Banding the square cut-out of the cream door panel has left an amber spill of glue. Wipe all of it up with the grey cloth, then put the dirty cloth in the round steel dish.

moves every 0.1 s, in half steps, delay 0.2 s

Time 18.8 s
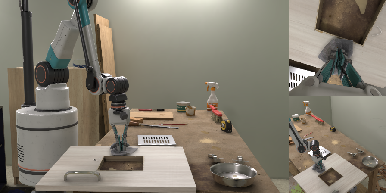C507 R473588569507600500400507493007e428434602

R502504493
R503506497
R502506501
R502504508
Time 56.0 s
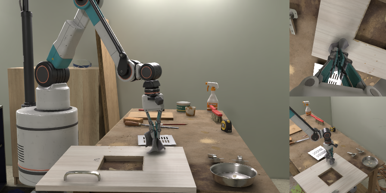C507 R507572571507600499400507494007e433433611

R403484518500500521500
R403498518500500523500
R414506518501500518500
R427510514502500514500
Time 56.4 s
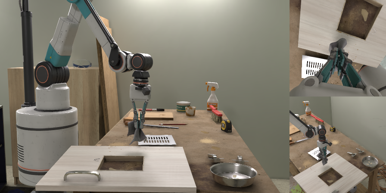C507 R488564575493600499400493494007e422426616

R442510510501500512500
R458508505500500508500
R478504502
R492502500
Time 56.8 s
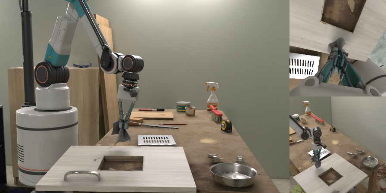C507 R475566578485599500401485494007e418424618

hold
R500504500501500502500
hold
hold
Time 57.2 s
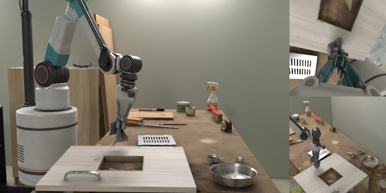C507 R472566578483599500402483494007e417424618

hold
hold
hold
hold
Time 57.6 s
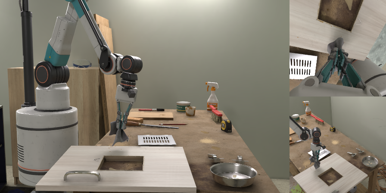C507 R472566578483598500402483494007e418424618

hold
hold
hold
hold
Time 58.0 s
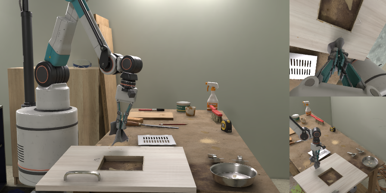C507 R472566578483598500402483494007e418424618

hold
hold
hold
hold
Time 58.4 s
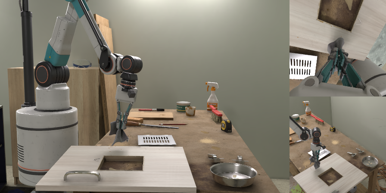C507 R472566578483598500402483494007e418424618

R498518499
R499538498
R501552498
R499562498
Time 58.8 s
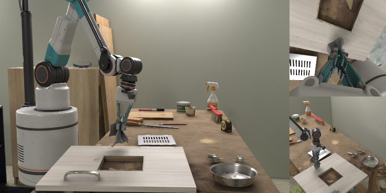C507 R472569578483598500402483494007e419424617

R499562498
R499556498
R498544499
R498530499
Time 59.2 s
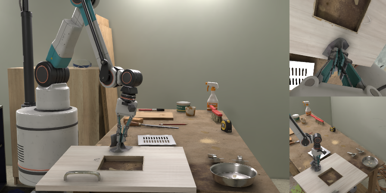C507 R472582578483598500402483494007e429431611

R499516498
hold
hold
R498504501
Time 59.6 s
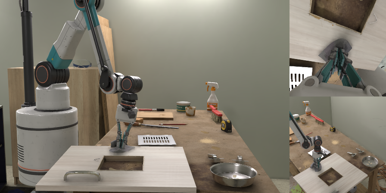C507 R472587578482598500402483494007e434435607

hold
R498504501
R499504502
R502504506
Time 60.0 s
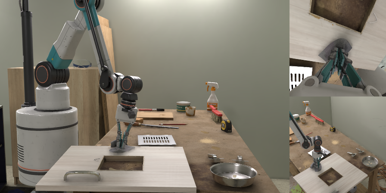C507 R472587578482598500402482494007e434435607

R504504507
R500504508
R493504506
R488504503
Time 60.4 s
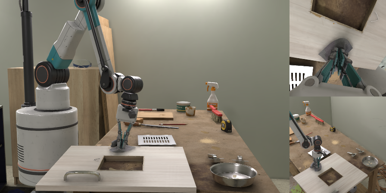C507 R473587579482598500402482494007e435435608

R487504497
R490502492
R492502488
R496504485
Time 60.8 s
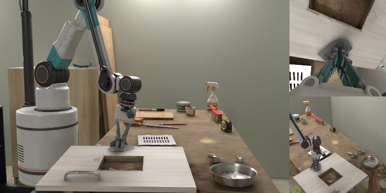C507 R471587580483598500402483494007e434435608

R502504485
R508504490
R511504495500500500500
R511504501
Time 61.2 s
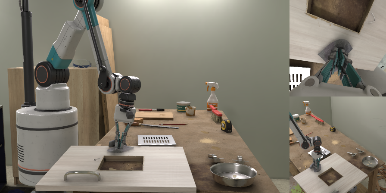C507 R471587577482598500402483494007e434435607

R508504506
R503506510
R497506513
R494504514
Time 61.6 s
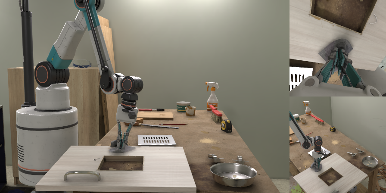C507 R473587578482598500402482494007e435436607

R489502513
R485502513
R483504513
R483504513
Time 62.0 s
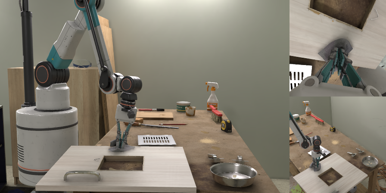C507 R471587580482598500402482494007e435435608

R484502511
R484502509
R483502507
R485502506
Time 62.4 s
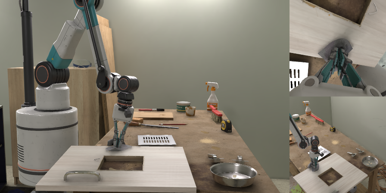C507 R468587583483598500402483494007e434434609

R485504504
R486502502
R486502502
R487502499
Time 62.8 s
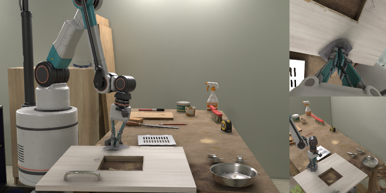C507 R465587585483598500402483494007e433433610

R489502497
R488504493
R489504491
R492502488
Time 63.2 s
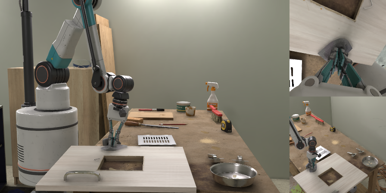C507 R462587585483598500402483494007e432433610

R494504487
R496504485
R497504482
R499504480
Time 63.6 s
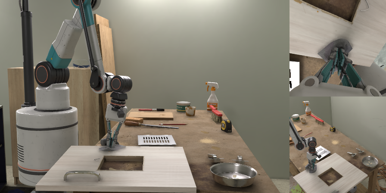C507 R461587582483598500402483494007e431433608

R498504478
R498504478
R499506480
R500506479
